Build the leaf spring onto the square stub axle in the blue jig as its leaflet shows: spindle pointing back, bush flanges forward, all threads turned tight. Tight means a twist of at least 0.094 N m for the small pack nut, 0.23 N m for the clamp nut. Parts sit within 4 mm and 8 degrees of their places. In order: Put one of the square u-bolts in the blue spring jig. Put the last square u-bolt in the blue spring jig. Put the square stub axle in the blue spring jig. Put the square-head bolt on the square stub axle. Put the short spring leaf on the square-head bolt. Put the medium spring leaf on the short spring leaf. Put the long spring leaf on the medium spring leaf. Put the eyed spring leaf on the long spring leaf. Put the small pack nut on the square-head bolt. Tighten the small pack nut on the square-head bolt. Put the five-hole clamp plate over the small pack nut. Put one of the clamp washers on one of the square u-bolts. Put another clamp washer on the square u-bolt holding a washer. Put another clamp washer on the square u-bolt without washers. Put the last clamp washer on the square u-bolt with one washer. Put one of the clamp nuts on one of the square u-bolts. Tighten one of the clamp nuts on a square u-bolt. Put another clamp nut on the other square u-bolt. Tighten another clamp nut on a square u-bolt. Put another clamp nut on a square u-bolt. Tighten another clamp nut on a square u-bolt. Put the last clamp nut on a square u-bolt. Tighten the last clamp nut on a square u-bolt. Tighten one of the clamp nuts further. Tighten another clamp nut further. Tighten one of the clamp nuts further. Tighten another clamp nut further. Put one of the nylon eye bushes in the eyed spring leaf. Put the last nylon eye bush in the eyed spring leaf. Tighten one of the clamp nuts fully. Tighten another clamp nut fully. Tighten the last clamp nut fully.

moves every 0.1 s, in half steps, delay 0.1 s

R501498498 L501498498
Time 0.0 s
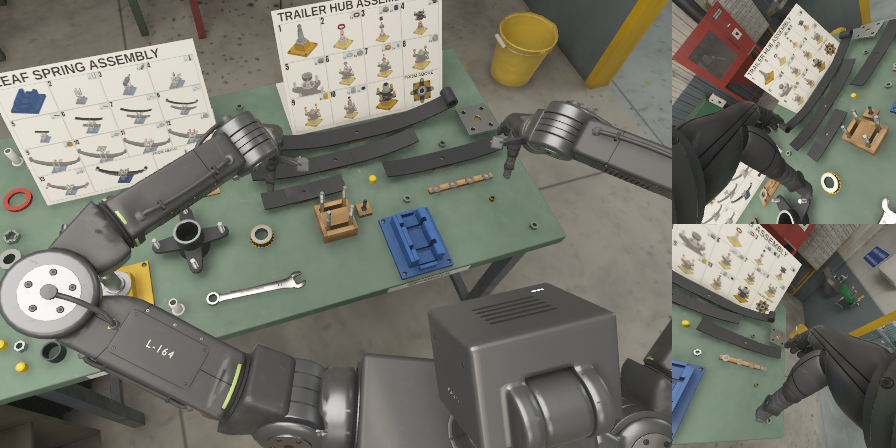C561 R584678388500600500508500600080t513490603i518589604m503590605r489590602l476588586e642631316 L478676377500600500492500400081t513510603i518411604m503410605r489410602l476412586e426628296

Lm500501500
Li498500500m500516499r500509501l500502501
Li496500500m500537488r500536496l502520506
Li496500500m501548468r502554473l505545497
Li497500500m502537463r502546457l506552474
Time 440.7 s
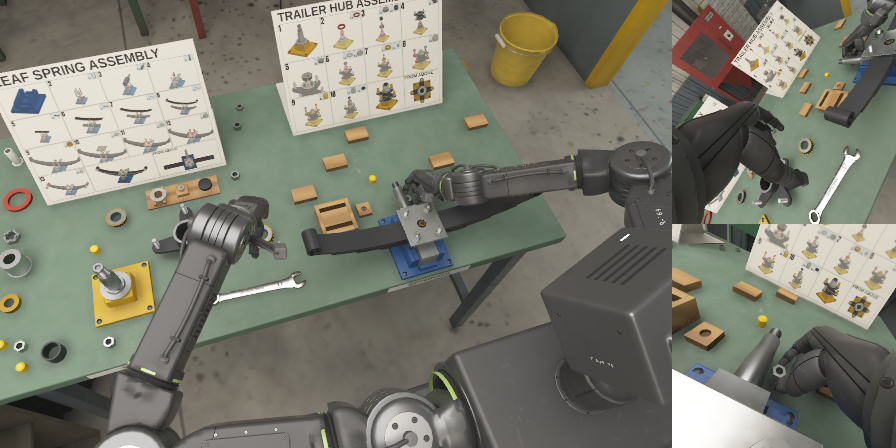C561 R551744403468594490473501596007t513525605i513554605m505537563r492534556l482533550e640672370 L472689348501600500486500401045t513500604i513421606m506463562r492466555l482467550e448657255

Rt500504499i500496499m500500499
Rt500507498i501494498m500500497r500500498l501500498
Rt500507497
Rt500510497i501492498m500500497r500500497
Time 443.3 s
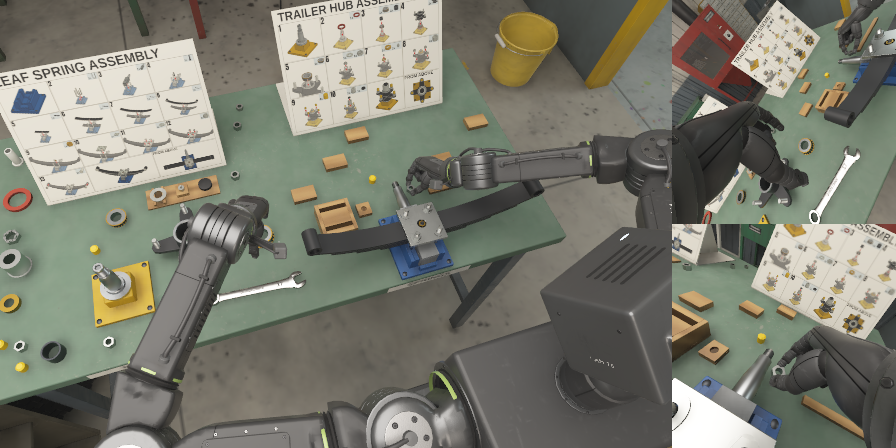C561 R551730402468594488464500593005t513527605i513552606m505537557r492535551l482534545e643665370 L472689348501600500486500401045t513500604i513421606m506463562r492466555l482467550e448657254

R481410427499458502500
R474434404499458502500
R473454399499462502500
R477476413500470500500t502509498e489482501
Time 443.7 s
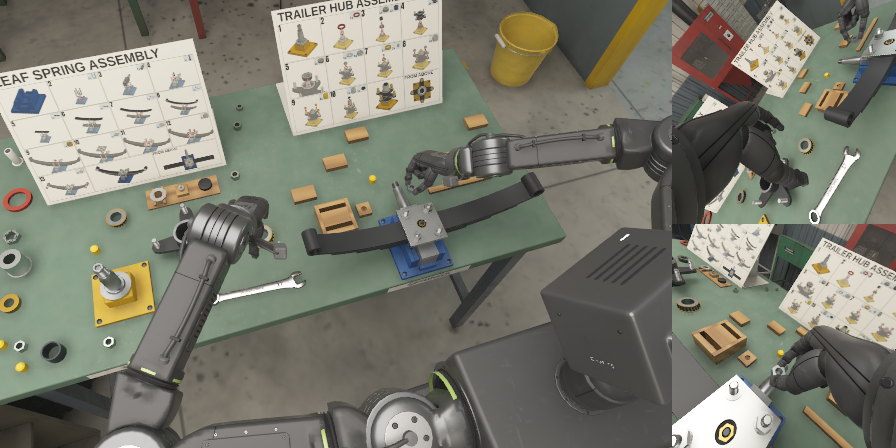C561 R547715390471594481443499582005t513527605i513552606m505537557r492535551l482534545e646653370 L472689348501600500486500401045t513500604i513421606m506463562r492466555l482467550e448657254

R483492434498480499500t502509497i501492497m500500499e487488502
R491502462498488499500r500500499
R498506480t501508498i501493498
Rt500507498
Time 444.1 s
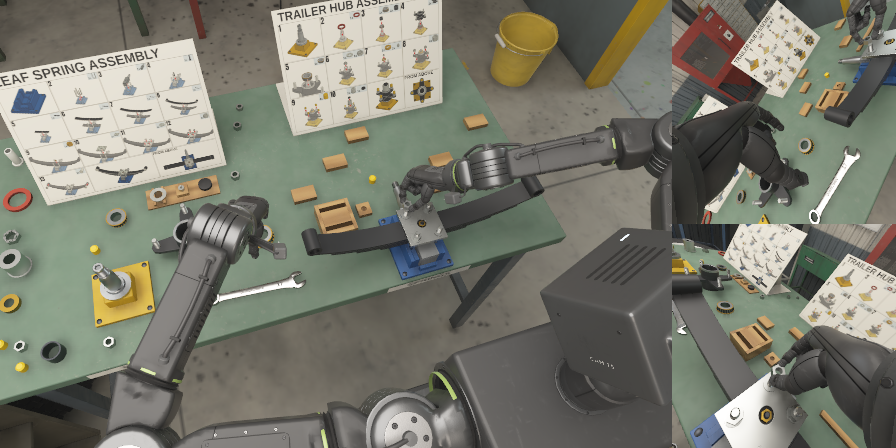C561 R544713380474594477433499575005t514527605i513552606m505537556r492535550l482534545e644651370 L472689348501600500486500401045t513500604i513421606m506463562r492466555l482467550e448657255

hold
Rm500500501r500500501
hold
hold
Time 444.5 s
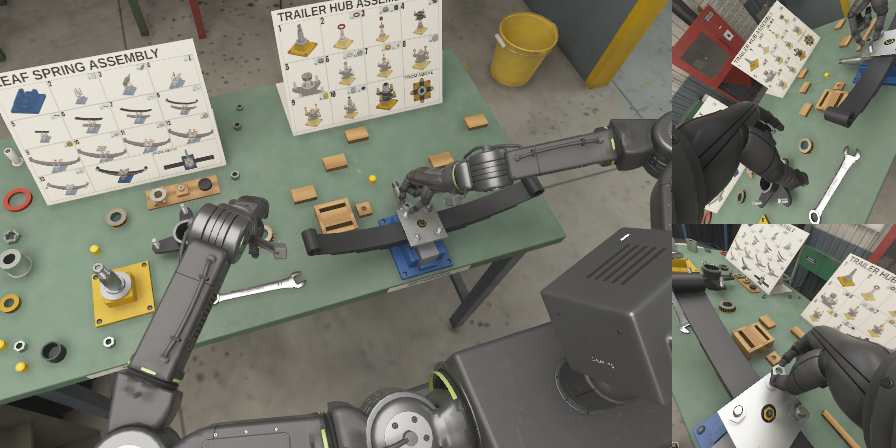C561 R544714379474594477433500574005t513527605i513553606m505537556r492534550l482534545e644651370 L472689348501600500486500401045t513500604i513421606m506463562r492466555l482467550e448657255

R503504497
R505506497502500501500
R505508497
R505508497
R503508497
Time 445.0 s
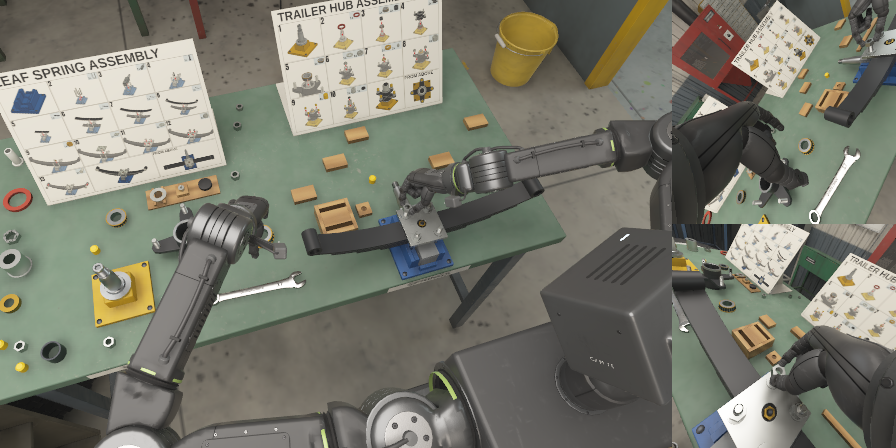C561 R544715379474594477433499574005t513527605i513553606m505537557r492534551l482534545e644652370 L472689348501600500486500401045t513500604i513421606m506463562r492466555l482467550e448657255

R503508497
R503506499
R503506499
hold
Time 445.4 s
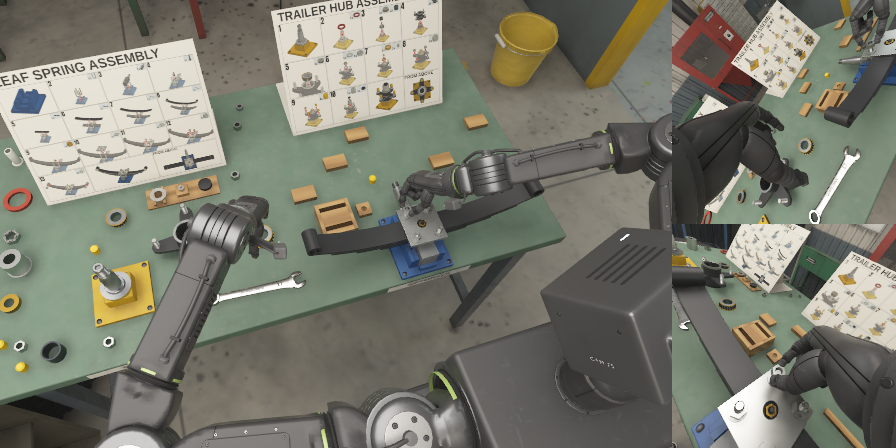C561 R544716379474594478433499574005t513527605i513553606m505537557r492534551l482534545e644653370 L472689348501600500486500401045t513500604i513421606m506463562r492466555l482467550e448657255

hold
hold
R503502499501500498500
R503506499
R503508499
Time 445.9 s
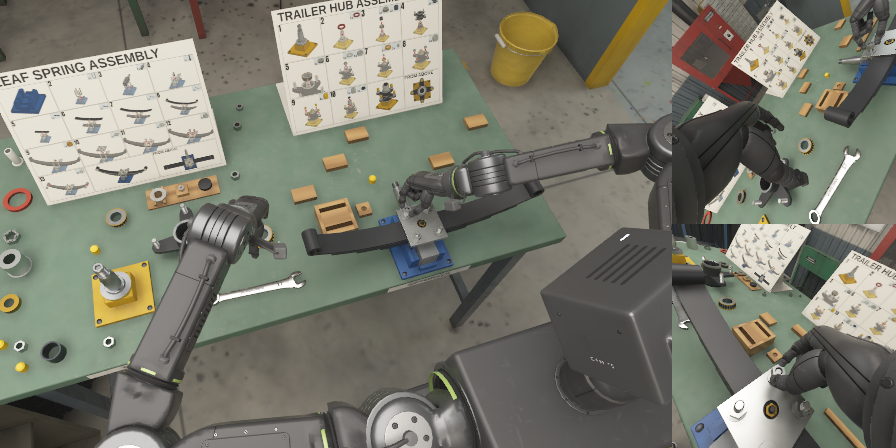C561 R545717379474594478433499574005t513527605i513553606m505537557r492534551l482534545e644653370 L472689348501600500486500401045t513500604i513421606m506463562r492466555l482467550e448657255

R503508499502500501500
R503506499
Rt501505499i500495499
Rt500502500i500498500
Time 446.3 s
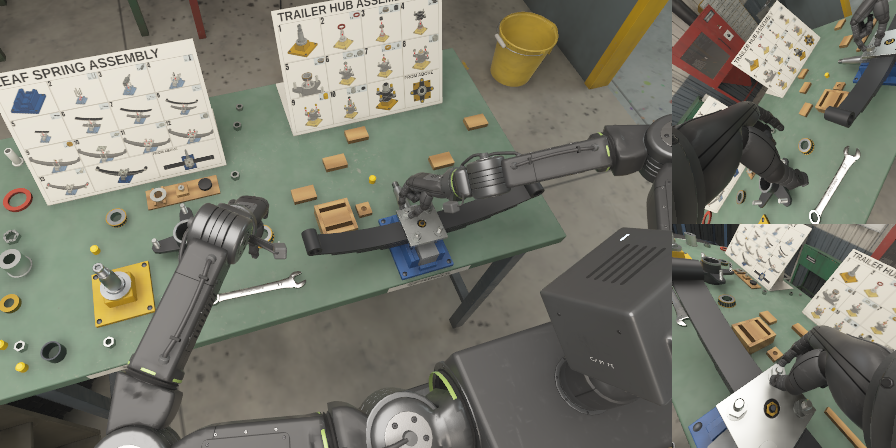C561 R545719379474594478433499574005t513527605i513553606m505537557r492534551l482534545e644654370 L472689348501600500486500401045t513500604i513421606m506463562r492466555l482467550e448657255

Rt500499500i500501500
Rt500499500
Rt500498500i500502500
Rt500497500i500502500
Rt500494500i500505500m500500501r500500501l500500501
Rt500495499i500504499m500499503r500500502l500499502
Rr500500503l500499503
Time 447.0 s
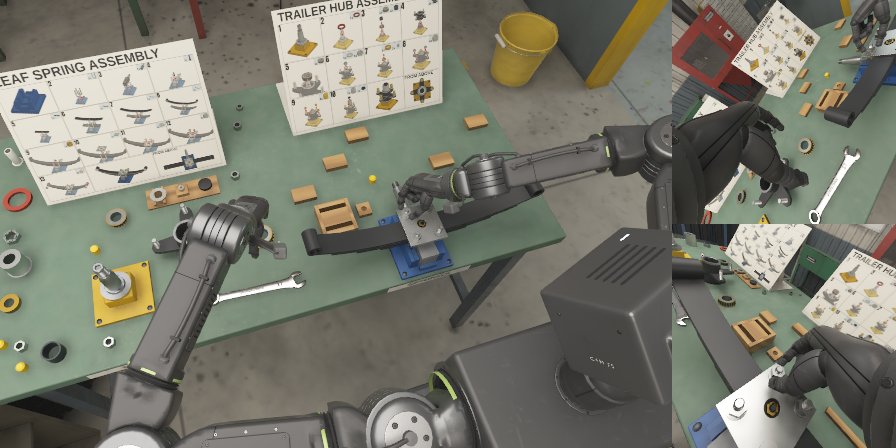C561 R545719379474594478433499574009t513524605i513555606m505537557r492534551l482534545e644655370 L472689348501600500486500401045t513500604i513421606m506463562r492466555l482467550e448657255

Ri499501499m500499503r500500502l500499503
Rm500500502r500500502
hold
R501500498501500498500m500501501r500500501l501500501
R501498496507500490500r500500501
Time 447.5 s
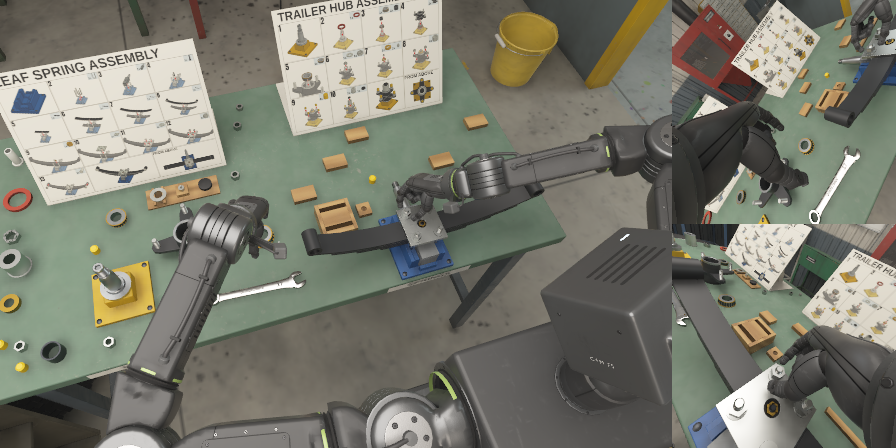C561 R545719379474594478433499574015t513520604i513559605m505536561r492534554l482532549e644655370 L472689348501600500486500401045t513500604i513421606m506463562r492466555l482467550e448657255

R499496496516500482500
R497496495522500476500m500500501
R495498494525500472500
R495498494526500470500e442468505
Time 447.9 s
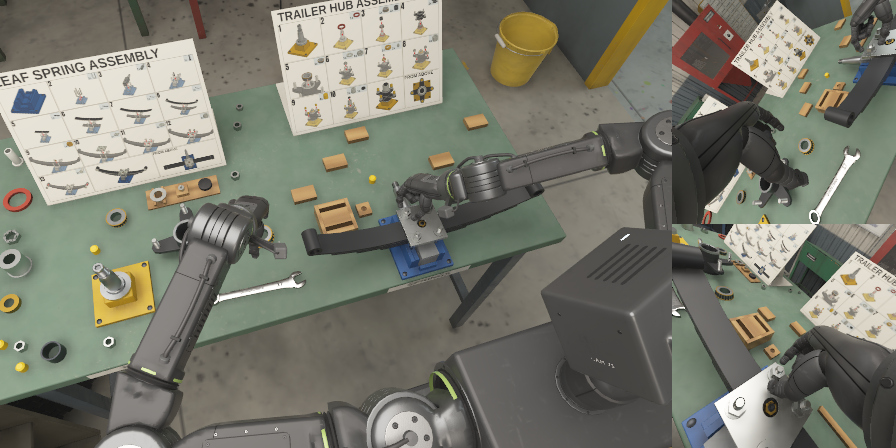C561 R545719379483597486433499574015t513520604i513559605m505537562r492534555l482532550e640652371 L472689348500600500486500401045t513500604i513421606m506463562r492466555l482467550e448657255

R498498493524500472500
R499496496516500482500
hold
R503498499
